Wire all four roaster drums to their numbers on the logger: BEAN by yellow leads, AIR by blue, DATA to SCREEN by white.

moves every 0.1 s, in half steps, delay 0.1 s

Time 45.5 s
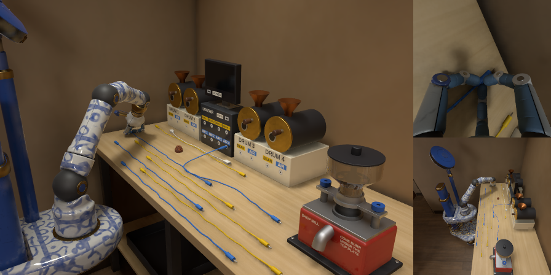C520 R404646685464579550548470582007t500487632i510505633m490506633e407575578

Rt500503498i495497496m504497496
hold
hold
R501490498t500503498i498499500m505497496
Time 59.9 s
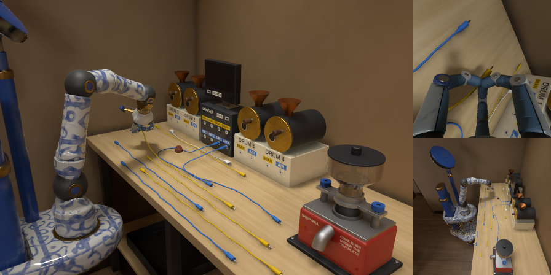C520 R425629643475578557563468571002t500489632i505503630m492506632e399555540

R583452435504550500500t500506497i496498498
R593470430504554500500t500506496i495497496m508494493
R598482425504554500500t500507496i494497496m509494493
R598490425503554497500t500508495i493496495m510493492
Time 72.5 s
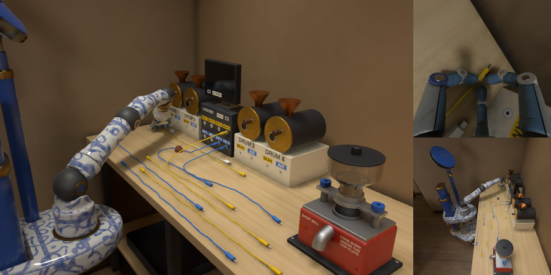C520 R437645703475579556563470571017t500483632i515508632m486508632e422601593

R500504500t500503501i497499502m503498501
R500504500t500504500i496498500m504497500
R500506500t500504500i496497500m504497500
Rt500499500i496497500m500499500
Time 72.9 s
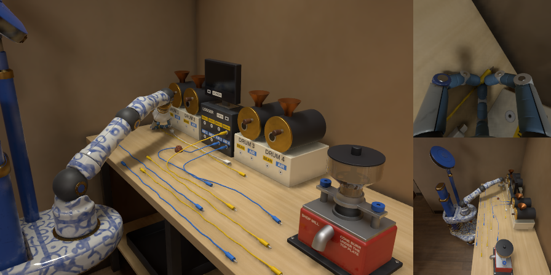C520 R436646704475579556563470571008t500488632i511506633m490506633e422602593

Rt500501499i498499499m503498498
Rt500503497i496498497m505496495
Rm505497496
hold
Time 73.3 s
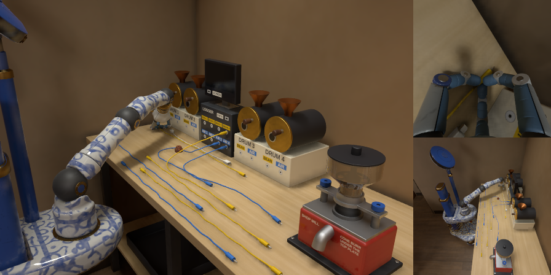C520 R436646704475579556563470571006t500489632i509505632m491506633e422601593

R500502500t500504498m505496496
R500488500t500505497m506495494
R499470497i498498500m507494494
R498452488503506499500t500505497i496498498
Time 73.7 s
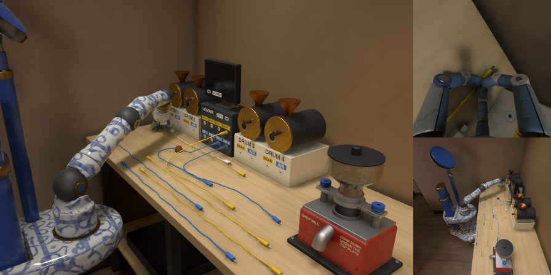C520 R437645704475579556563470571002t500490632i506504629m492506633e422601593

R499438480503516499500
R504428465503522499500
R513428451501528498500
R524428430503534499500
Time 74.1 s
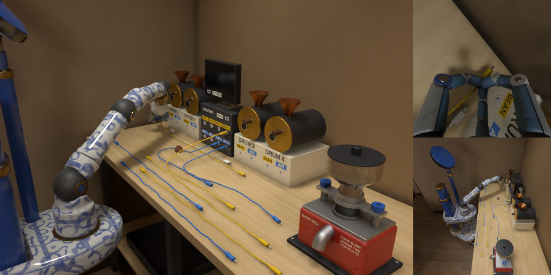C520 R437633700481578559570468564002t500490632i505503629m492506633e419589586

R534438412503538499500t500506497i496498498m508494494
R545452395503540499500t500507496i495497497m509493493
R552468389503540499500t500507495i494497496m510493492
R555482386503540499500t500508495
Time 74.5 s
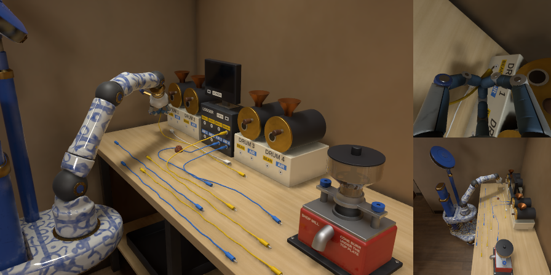C520 R445620681499577564585466541001t500490632i505503630m492506633e412568566

R558490385502542501500
R558494385502542501500
R557496387502542501500
R557498387502540501500
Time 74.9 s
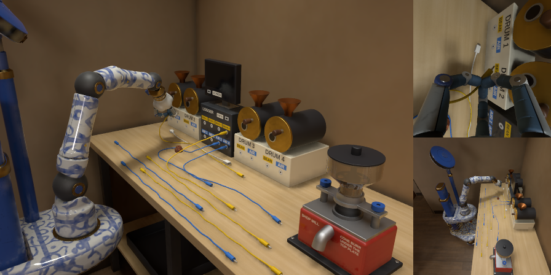C520 R458616656520574564593465512001t500490633i505503630m492507633e402558548

R559496388502540501500
R559496388502542501500
R558496390502542501500
R558498396504540502500
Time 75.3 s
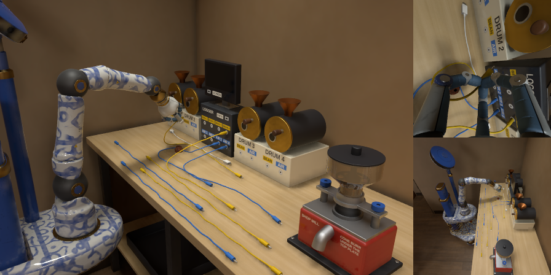C520 R471615631538572557592466482001t500491633i505503630m492507633e393554535

R560500406504538502500
R564508429502532501500
R568516454502528501500
R566524482502526501500t500506496i495497497m509493493
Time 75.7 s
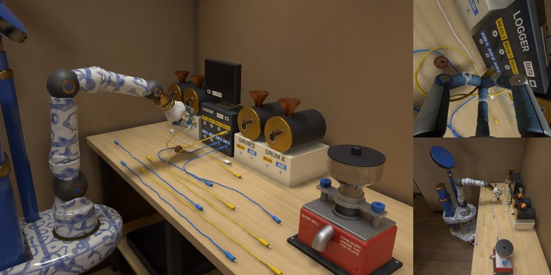C520 R484615611552571548584468456001t500491633i505503630m492507633e390553530

R558524502502522501500i496498498
R542520513500512500500i495497497
R527516513t500507495i494496496m510492492
R514508508500502500500i495497496
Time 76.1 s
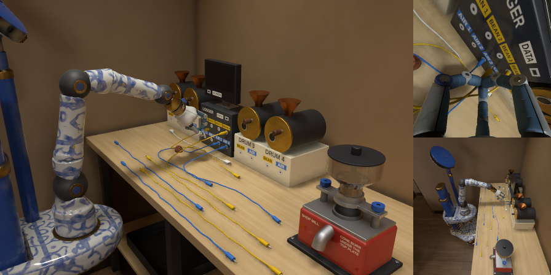C520 R497620609558571540577469444001t500490633i505503630m492506633e397555536

R509502504t500506496i496498498m508493494
R503502503
hold
R500500500
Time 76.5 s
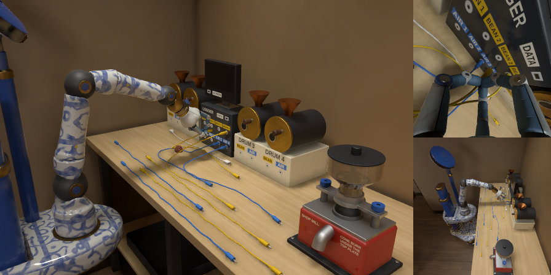C520 R499621611558571540576469443001t500490633i505503630m492506634e399555538

hold
hold
hold
hold
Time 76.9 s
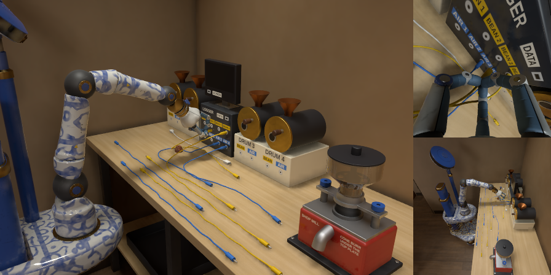C520 R499621611558571540576469443001t500490633i505503630m492506634e399555538

hold
hold
R506496507
R510494513497500501500
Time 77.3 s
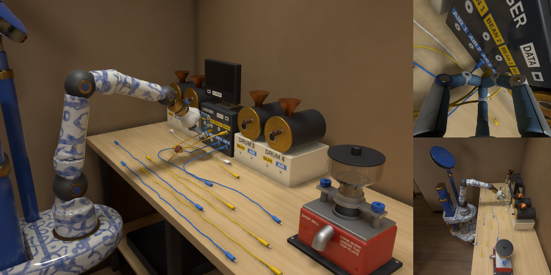C520 R499621611558571540576469443001t500490633i505503630m492506634e399555538

R513494516497502503500
R511494515498502504500
R511500511
R513504505
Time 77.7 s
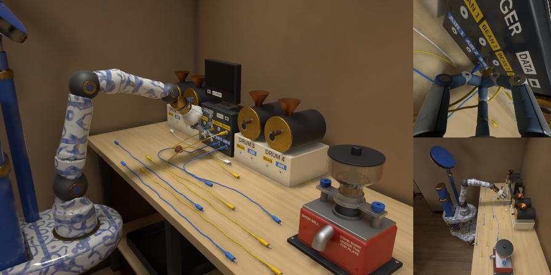C520 R501620614557573538576470443001t500490633i505503630m492506634e402556541

R512506503500500500500
R508504501
R506504500
R508504501
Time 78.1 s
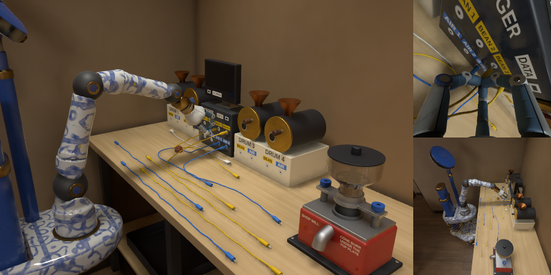C520 R503621615557573538576470443001t500490633i505503630m492506634e404557542

R507502503
R505498504
Ri495498497m509493493
R503498503t500507495i494497496m510493492
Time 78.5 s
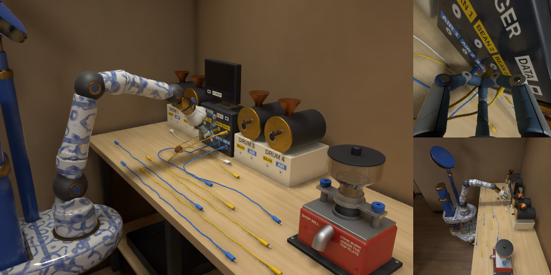C520 R505622615557573538576470443001t500490633i505503630m492506634e405557543

Rt500508495m511492491
Rt500509494i493496495
hold
hold
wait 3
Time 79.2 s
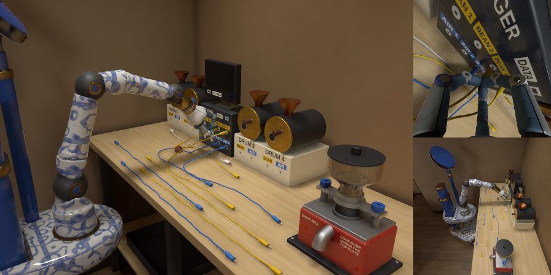C520 R505622615557573538576470443001t500490633i505503630m492506634e406558543

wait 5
R506498502t500510493i491495493m513491488
R507498503t500514490i487493489m518488483
R508498506t500514489i486493488
R508498506
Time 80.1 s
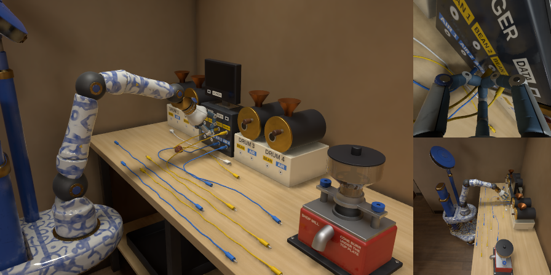C520 R505622616557573538576470443001t500490633i505503630m492506634e406558544

R510500506m519488482
R512502507
R515500511
R515500511
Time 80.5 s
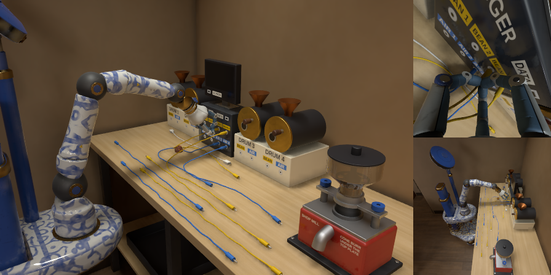C520 R506621616557573538576470443001t500490633i504503630m492506634e407558544

hold
R510500506
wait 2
R504500502
R498500499500500500500i487493489m519488483
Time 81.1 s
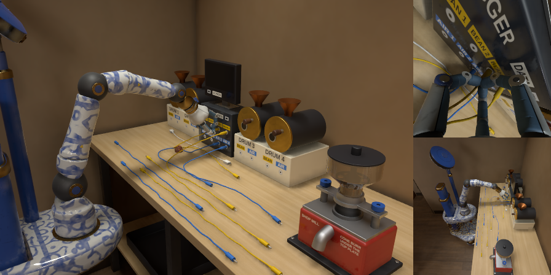C520 R507621617557573538576470443001t500490633i504502630m492506634e408558545

R497500497t500509493i492496493m513491488
Rt500500497i503501499m502497495
Rt500493499i510506502m494502498
Rt500492500i510506503m492503499
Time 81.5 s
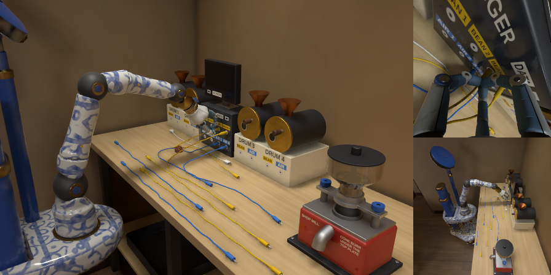C520 R507622616557573538576470443001t500490633i505503630m492506634e407558545

Rt500492501m491504500
Rt500497501m496502501
hold
Rt500501500
hold
R500498500
R498496499
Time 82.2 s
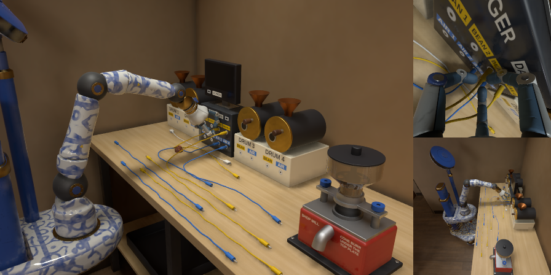C520 R506621616557573538576470443019t500482633i515508633m484509633e407558544

R494494498t500497500i503502500m498501500
R483490489500498500500t500495500i505503500m496502500
R472482480500492500500t500495500
R459478473501478498500
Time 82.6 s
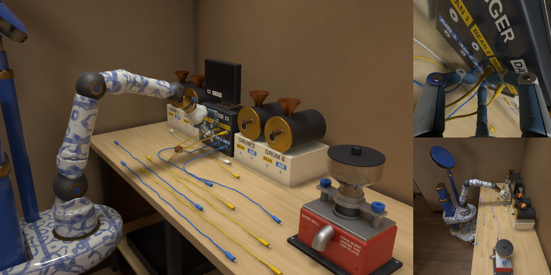C520 R505620615557573538577470443024t500480633i517510633m483510633e405557543

R450482469498466499500
R440486462498456499500
R432488459498448499500
R428492460498444499500
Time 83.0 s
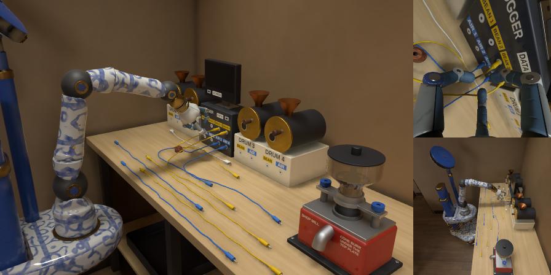C520 R494616609548573550587469462029t500477633i520511633m481511633e397554534

R425496461499444497500
R423502460499444497500
R423506460498442499500
R425510461497442501500
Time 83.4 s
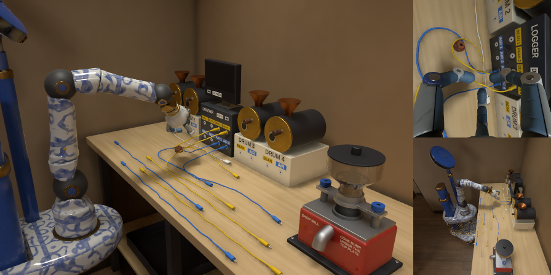C520 R479615601529572563594466495029t500477633i520511633m480511633e387553528

R425512461496442500500
R423516460496442500500
R425518463496444500500
R426520465496444500500
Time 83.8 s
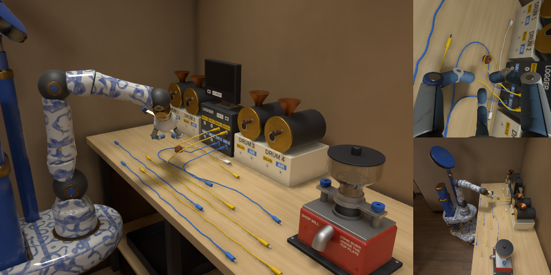C520 R460618592499574568585465539029t500477633i520511633m480511633e385553525

R426522465494444500500
R425526467494442500500
R424530469494442500500
R429534473494444500500
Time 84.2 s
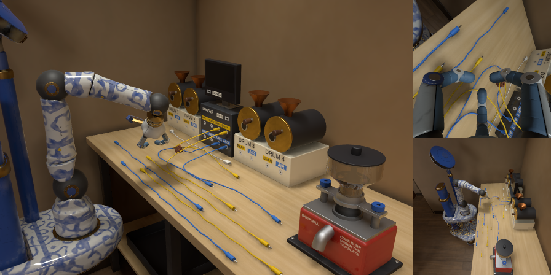C520 R445622585477576561565465568029t500477633i520511633m480511633e384553525

R435536480494448500500
R447540487494454500500
R458540491494462500500
R471536497496478500500
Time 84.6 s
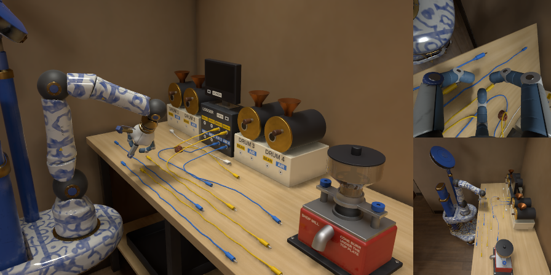C520 R428631580455578543530467590029t500477633i520511633m480511633e385553525

R482528501
R490516503500498500500
R497506501
R500502500
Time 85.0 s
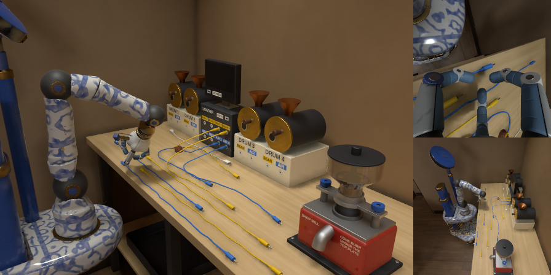C520 R423637579451579537520469593029t500477633i520511633m480511633e386553526

hold
hold
R489510511500498500500t500506500i496498500m504498500
R477520519500494500500
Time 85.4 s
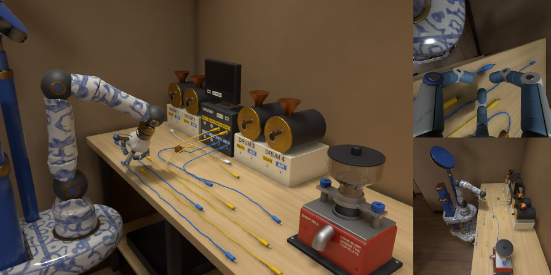C520 R423638580451579537520469593029t500477633i520511633m481511633e386553526

R474526522500492500500t500505500i496497500m504498500
R475528520500492500500t500501499i498499499m502499499
R483528515t500503498i495497497m505497497
R490524509t500503500i496498500m504498500
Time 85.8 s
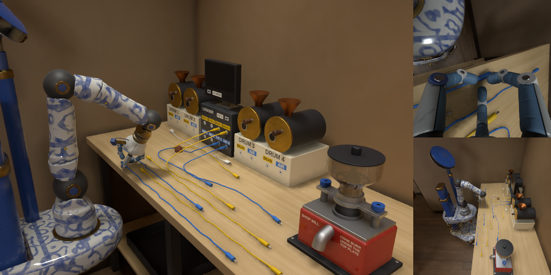C520 R417643584449579534515469594019t500483632i515509632m485509632e388553528

R494514504t500503501m503498501
R499506502t500503501i497499501m503498501
R499508502t500503501i496498500m504498500
Rt500504501m504497500
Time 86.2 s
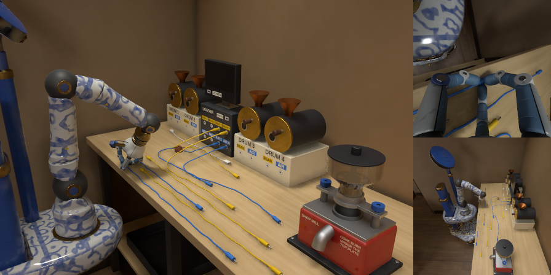C520 R417646585449579534515469594010t500487632i511507632m489507632e389553528

R499508502t500498501i496497500m499499500
Rt500501499i498499499m502498498
Rt500503498i495497497m505496496
hold
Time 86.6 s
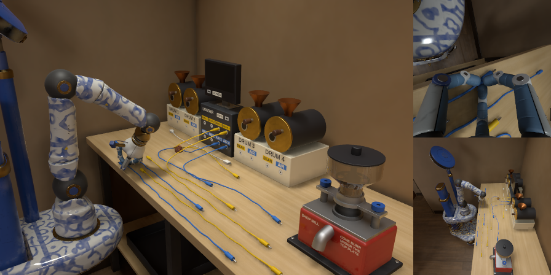C520 R417646585449579534515470594007t500488632i509505632m491506632e389553528

hold
Rt500504498
R501502503m506495496
R500494504
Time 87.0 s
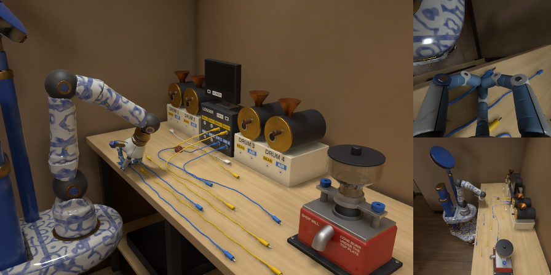C520 R417646584449579534515470594003t500489632i506503629m492506632e389553528

R499482502t500505497i497498498m506494495
R500472500t500506497i495498498m507495495
R501476498t500505497i496498498m506495495
R500488500
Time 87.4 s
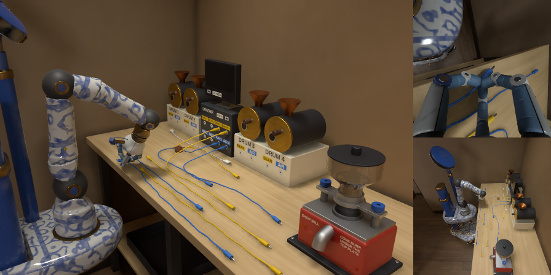C520 R417643585449579534515469594002t500490632i505503629m492506632e387553527

Rm507495495
R500498500
hold
hold
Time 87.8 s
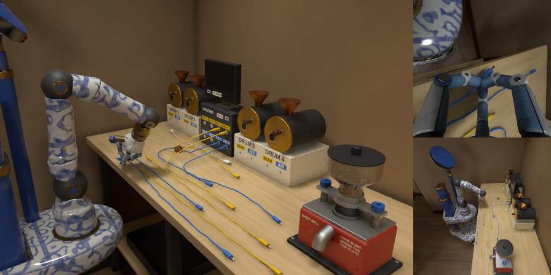C520 R417641585449579534515469594001t500490632i505503630m492506633e386553527

hold
R500484500
R502468501500502500500
R504456502500510500500
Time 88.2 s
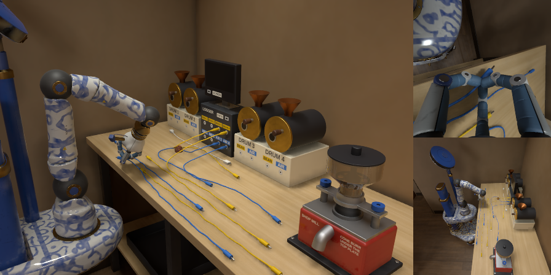C520 R417639585449579534515469594001t500490632i505503630m492506633e386553527

R507448503500520500500
R515438506503532499500
R524432510503542499500
R540432519504548500500
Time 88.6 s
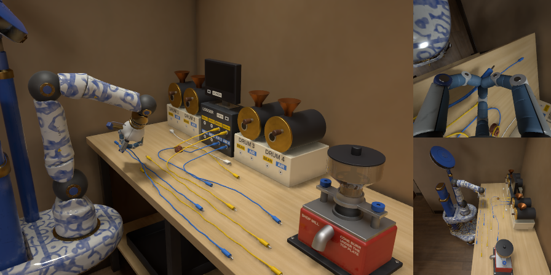C520 R420626586457579544532468589001t500490632i505503630m492506633e379553523

R556438527504552500500t500506497i496498498m507494494
R567450532504554500500t500506496i495497497m508494493
R574464537504554500500t500507495i494497496m509493492
R579478539504554500500t500508495i493496496m510493492
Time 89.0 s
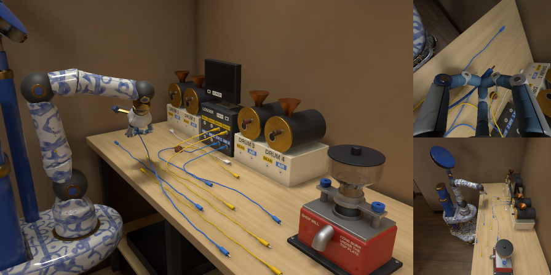C520 R431615592475578557560466572001t500490632i505503630m492506633e374554521

R583488540505554498500
R583496540507556499500
R582504542507556499500
R582510542506556500500
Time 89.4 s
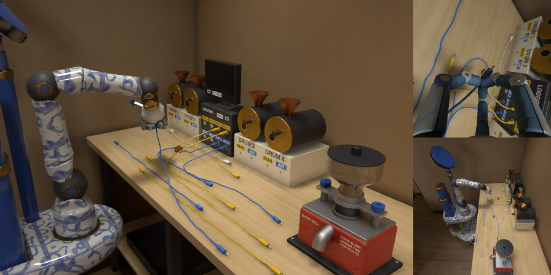C520 R452612602503576565586465537001t500490633i505503630m492506633e377554523

R582514542506554500500
R582522542507556499500
R580530543504556500500
R574540541504556500500
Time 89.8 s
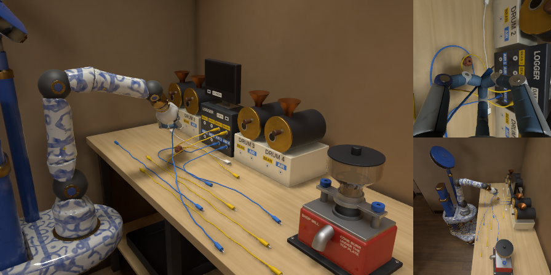C520 R470615611529573562594465498001t500490633i505503630m492506633e384553527

R571550538506556500500
R560554533506552500500
R548556530506546500500
R536556528507540499500
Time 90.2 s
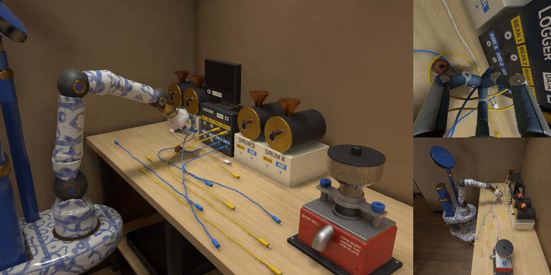C520 R485626618549572549586468460001t500490633i505503630m492506633e396554534

R527552520504534500500
R516542513503520499500
R510532506
R505520504t500507495i494497496m509493492
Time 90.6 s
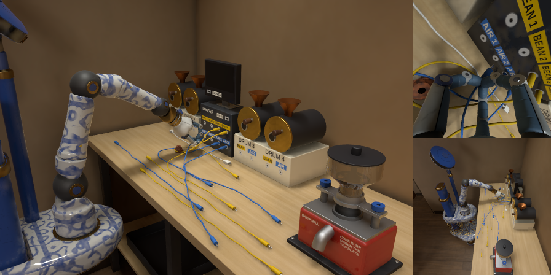C520 R491635622558571540576470443001t500490633i505503630m492506633e402557542

R503510503t500506496i496498497m508494494
hold
hold
hold
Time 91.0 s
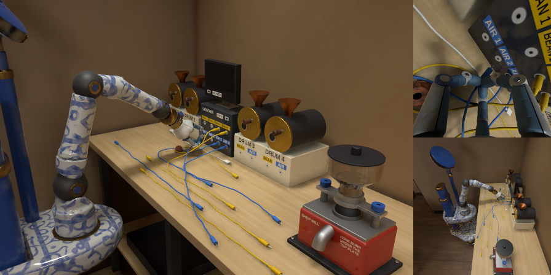C520 R491637622558571540576469443001t500490633i505503630m492506633e403557544

hold
hold
hold
hold
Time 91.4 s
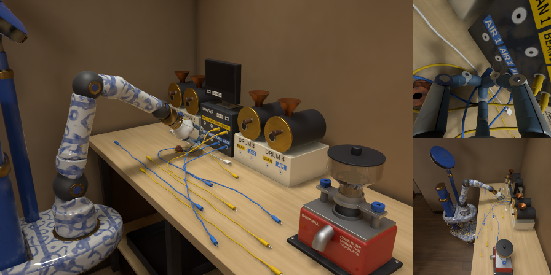C520 R491638622558571540576469443001t500490633i505503630m492506633e403557544

hold
hold
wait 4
R505498504497504501500
R511496511497506503500
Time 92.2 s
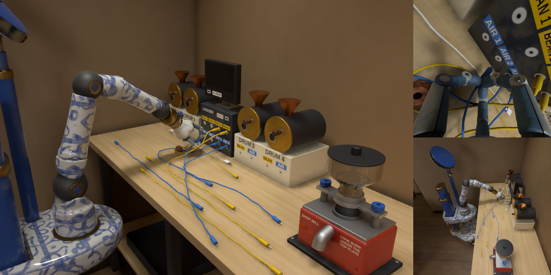C520 R491638622558571540576469443001t500490633i505503630m492506633e403557544

R511496515498506506500
R512494513498506504500
R511500509499504502500
R511504505
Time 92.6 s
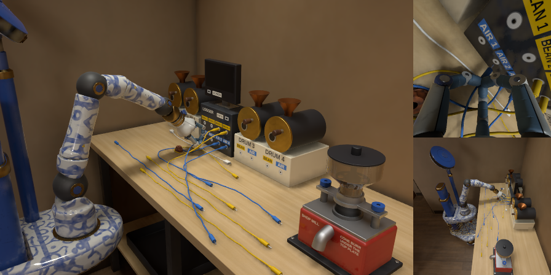C520 R493637625558573536575470440001t500490633i505503630m492506633e406559547

R512506503
R510506502
R508504501
R508502501
